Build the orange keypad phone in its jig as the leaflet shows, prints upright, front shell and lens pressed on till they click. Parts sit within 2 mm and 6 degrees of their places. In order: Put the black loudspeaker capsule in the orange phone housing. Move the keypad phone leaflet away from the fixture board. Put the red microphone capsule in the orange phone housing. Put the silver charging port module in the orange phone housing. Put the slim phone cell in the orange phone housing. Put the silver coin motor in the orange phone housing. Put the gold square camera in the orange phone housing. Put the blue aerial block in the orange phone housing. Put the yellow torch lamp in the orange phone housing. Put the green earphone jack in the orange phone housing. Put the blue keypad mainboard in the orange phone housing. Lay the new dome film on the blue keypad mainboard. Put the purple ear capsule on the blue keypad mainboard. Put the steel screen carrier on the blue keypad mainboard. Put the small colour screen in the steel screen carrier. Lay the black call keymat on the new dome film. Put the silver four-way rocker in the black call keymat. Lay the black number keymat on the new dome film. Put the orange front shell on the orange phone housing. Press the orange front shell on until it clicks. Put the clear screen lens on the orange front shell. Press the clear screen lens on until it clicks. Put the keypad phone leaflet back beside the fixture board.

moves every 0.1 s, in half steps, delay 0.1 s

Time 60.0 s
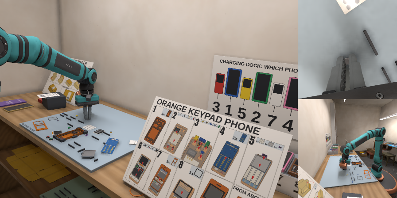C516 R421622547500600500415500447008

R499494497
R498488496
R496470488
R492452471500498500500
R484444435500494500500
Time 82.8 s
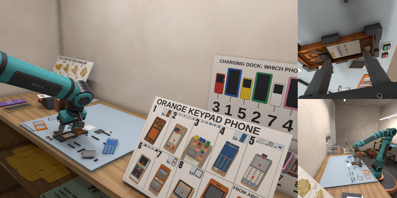C516 R409618497462587532435499424053

R499482498
hold
hold
hold
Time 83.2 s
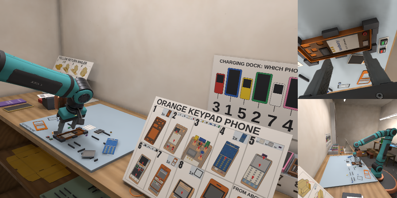C516 R409615497462587531435499424053

hold
hold
hold
R500498497
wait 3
R484490524496502495464
R467482551492504491500
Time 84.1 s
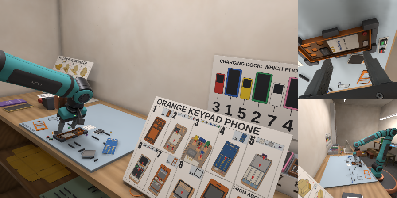C516 R409615497462587531435499424053

R453480577484506485500
R444482588477508480500
R439488597473512476500
R435492602470514470500
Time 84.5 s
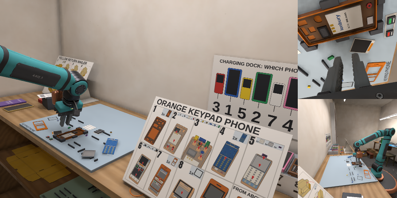C516 R403613508469592525433498426017

R434496605470514468500
R431500610469516466500
R434508606473514468500
R441516590479512475500
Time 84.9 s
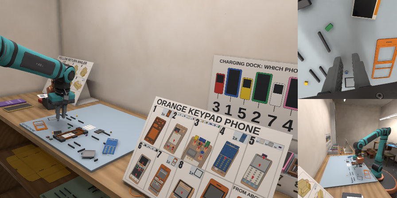C516 R392612525488599509427497432017

R459520565488506484500
R477514536
hold
hold
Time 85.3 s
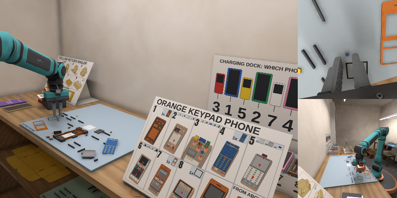C516 R384615538500600499423500436017

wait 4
R501496496
hold
hold
hold
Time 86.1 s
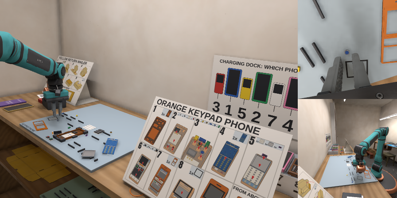C516 R384616539500600500423500436017

R501508498
R501520498
R501528498
R500528497
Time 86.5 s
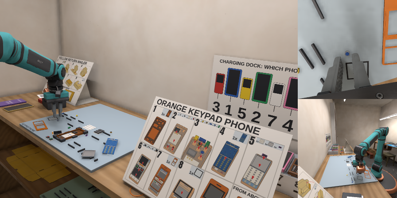C516 R384618539500600500423500436017

R500522497
R500514497
hold
R501502498
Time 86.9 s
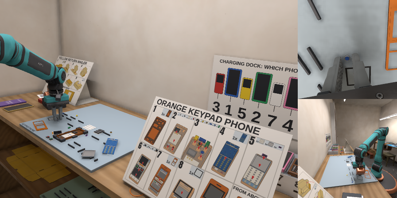C516 R384622539500600500423500436017

hold
R501498498502502501497
R500498497
R500498497500500500497
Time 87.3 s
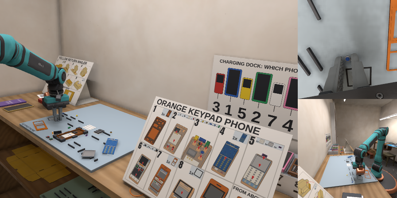C516 R384622539500600500423500436014

R500498497500500500500
R498498499500500500497
hold
hold
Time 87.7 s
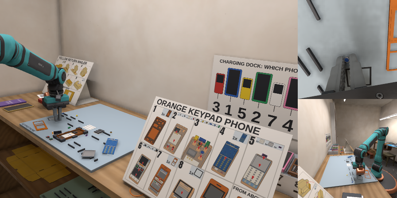C516 R384622539500600500423500436009

R501496498
hold
R501496498500500500496
R500498497500500500508
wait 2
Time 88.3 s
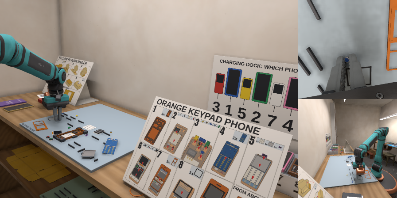C516 R384622539500600500423500436009

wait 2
R501494498
R503488497
R508472491
R517454480500498500500
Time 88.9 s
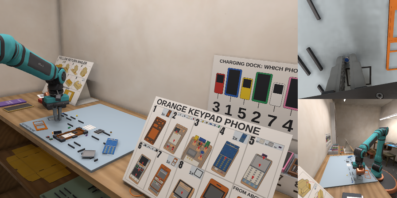C516 R384621539500600500423500436010

R538446457500496500500
R562448432500494500500
R582462409500490500500
R593478398501486498500
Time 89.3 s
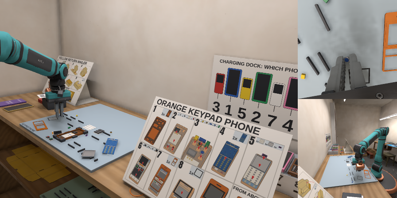C516 R390614533500600500424500435010

R597490393500484497500
R599498393499484499500
R596506395499484499500
R591516402499486499500
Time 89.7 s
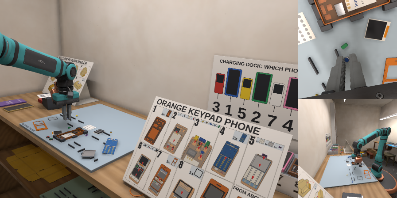C516 R405612516500600500430500429010

R572526419499488499500
R552532442
R531526465
hold
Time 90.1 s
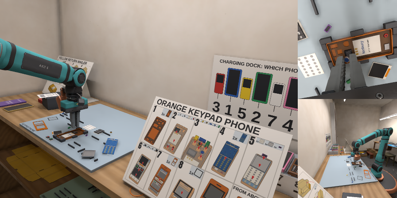C516 R418615502499600500435500424010

hold
hold
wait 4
R497500500
hold
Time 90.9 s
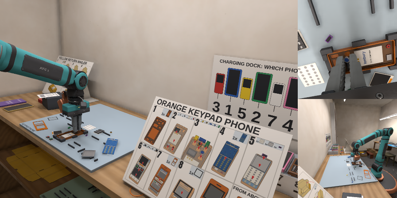C516 R420617500500600500435500424010

hold
hold
R497508497
R498518494
R498518494
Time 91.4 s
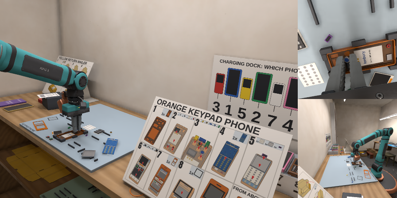C516 R420618501500600500435500424010

R499512496
hold
R499500498500500500510
R499498498500500500504
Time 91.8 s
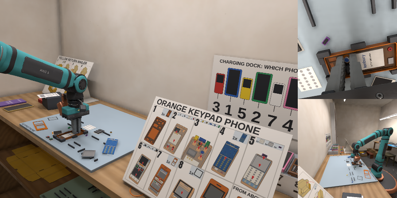C516 R420621500500600500435500424010

hold
hold
hold
R500498500
R501498502
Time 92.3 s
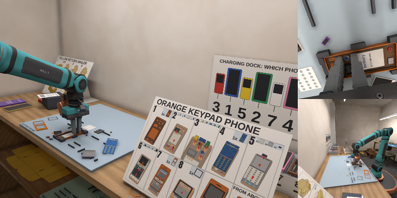C516 R420621500500600500435500424014

hold
R503498500
R503498500
hold
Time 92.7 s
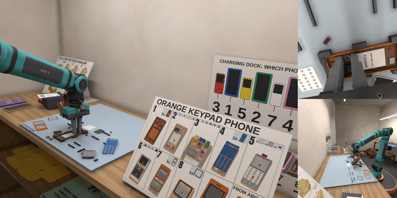C516 R420621500500600500435500424014

R503498500
hold
hold
hold
R497498497
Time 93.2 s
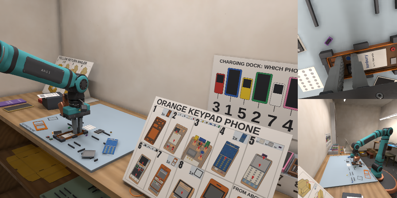C516 R421621501500600500435500424014

hold
R497496497
R499492498
R499488498
R499484498
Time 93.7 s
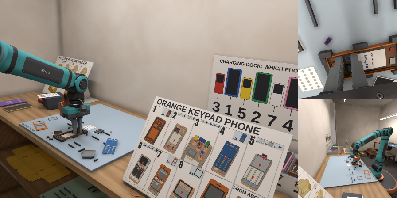C516 R420620500500600500435500424014

R500480497
R500478497
R499482498
hold
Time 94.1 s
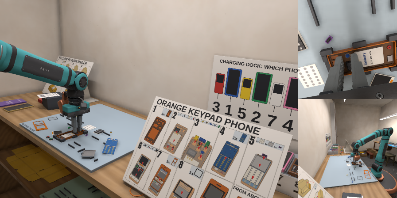C516 R420618500500600500435500424014

hold
hold
R529486507500510500503
R563474515502522499500
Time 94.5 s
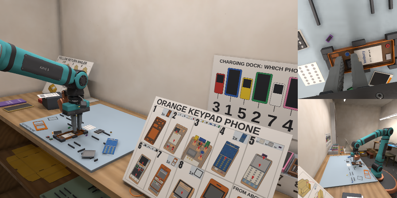C516 R420616500500600500435500424014

R599472525500546500500
R622478531500568500500
R634490535500584500500
R635500534501588498500
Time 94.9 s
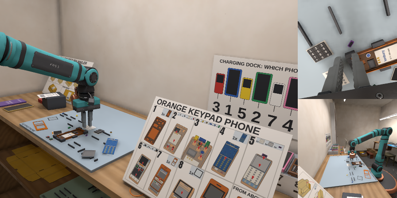C516 R434613504499600500420499440017

R618510528499572497500
R593518521499548497500
R557516512501526498500
hold
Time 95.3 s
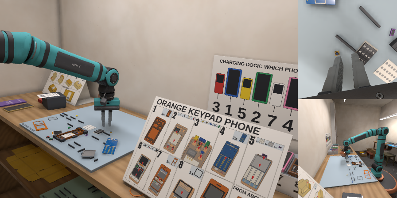C516 R454614509499600500402499478017

hold
hold
hold
R498510500500498500500
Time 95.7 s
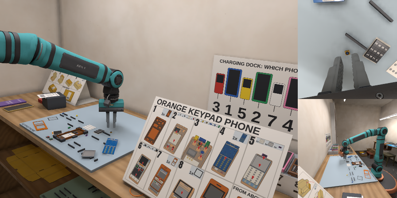C516 R457615510500600500401500483017

R498522500
R498530500500498500500
R498528500500498500500
R498520498
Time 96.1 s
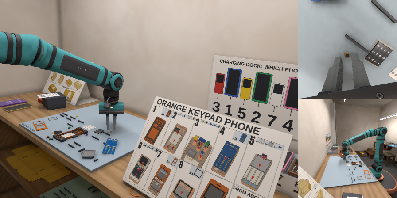C516 R457619510500600500402500482017

R498514498
hold
hold
R500500500
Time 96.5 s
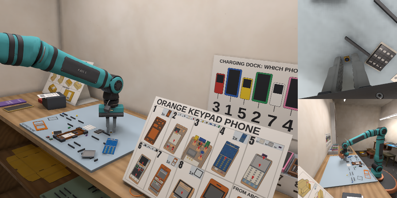C516 R457622510500600500402500482017

R500498500500500500497
hold
R498498498500500500497
R498498498
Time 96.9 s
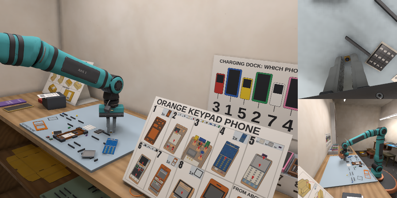C516 R457622511500600500402500482010

R498498498500500500497
hold
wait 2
R498494500
R498490500
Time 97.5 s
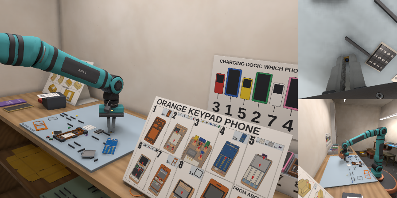C516 R457622510500600500402500482008

R490472498500502498500
R478456496500508498500
R447448490500526500500
R415452488500548500500
